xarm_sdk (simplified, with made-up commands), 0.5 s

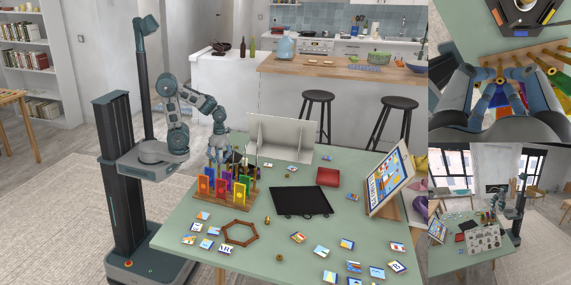R 408 92 947, 0 0 -100, 52 -85 0, 27, tips 0 -24 157, 23 0 158, 0 23 157, -23 0 157. Base. Camera 950 -1283 1801, -34 82 -45, 92 38 0
arm.set_servo_cartesian([407.8, 92.2, 946.8, -180.0, 0.2, 31.5])
arm.set_gripper_position(145)
arm.move_thumb(0.0, -23.5, 157.1)
arm.move_index(23.3, 0.0, 157.6)
arm.move_middle(0.0, 22.9, 157.1)
arm.move_ring(-23.0, 0.0, 157.2)
base.move(0.0, 0.0, 0.0)

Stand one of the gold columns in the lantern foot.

arm.set_servo_cartesian([407.9, 92.3, 933.8, -180.0, 0.0, 31.5])
arm.set_gripper_position(149)
arm.move_thumb(0.0, -23.8, 157.2)
arm.move_index(23.6, 0.0, 157.8)
arm.move_middle(0.0, 23.6, 157.4)
arm.move_ring(-23.1, 0.0, 157.5)
base.move(0.1, 0.0, 0.0)
